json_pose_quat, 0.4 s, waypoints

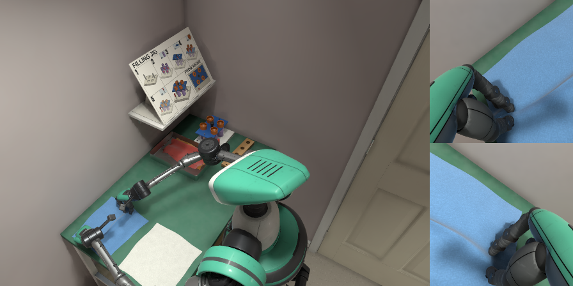R 643 -36 15, 2 9 -100, 99 -15 1, 30, tips 15 21 124, 24 48 125, 7 83 125, -10 40 66, -22 39 59. L 680 151 16, 0 -9 -100, -97 22 -2, 9, tips 15 -33 125, 24 -48 125, 6 -66 126, -10 -40 66, -22 -39 60. Base. Camera -49 575 1273, 27 -66 -70, -92 -39 1
{"right": {"position": [0.643, -0.036, 0.015], "rotation": [0.025, -0.757, -0.652, -0.037], "gripper": 0.030, "thumb": [0.015, 0.021, 0.124], "index": [0.024, 0.048, 0.125], "middle": [0.007, 0.083, 0.125], "ring": [-0.010, 0.040, 0.066], "little": [-0.022, 0.039, 0.059]}, "left": {"position": [0.680, 0.151, 0.016], "rotation": [0.030, 0.622, -0.782, 0.035], "gripper": 0.009, "thumb": [0.015, -0.033, 0.125], "index": [0.024, -0.048, 0.125], "middle": [0.006, -0.066, 0.126], "ring": [-0.010, -0.040, 0.066], "little": [-0.022, -0.039, 0.060]}, "base": [0.000, 0.000, 0.000]}

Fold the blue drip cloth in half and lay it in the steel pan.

{"right": {"position": [0.643, -0.037, 0.011], "rotation": [0.026, -0.757, -0.652, -0.035], "gripper": 0.000, "thumb": [0.017, 0.053, 0.114], "index": [0.019, 0.034, 0.119], "middle": [0.006, 0.065, 0.121], "ring": [-0.010, 0.040, 0.062], "little": [-0.021, 0.039, 0.056]}, "left": {"position": [0.679, 0.152, 0.012], "rotation": [0.032, 0.622, -0.781, 0.032], "gripper": 0.000, "thumb": [0.016, -0.047, 0.121], "index": [0.022, -0.042, 0.123], "middle": [0.006, -0.059, 0.124], "ring": [-0.010, -0.041, 0.066], "little": [-0.021, -0.039, 0.060]}}
